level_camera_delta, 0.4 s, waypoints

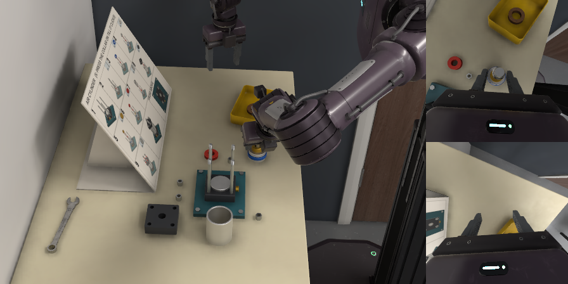R 47 1061 1589, 0 100 0, 92 0 38, 70. L 132 1099 1284, -12 85 52, 98 0 21, 43. Base. Camera 1995, 1 65 76, 100 -2 0

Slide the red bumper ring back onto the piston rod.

R500500500 L500455470498490499500 B500500500
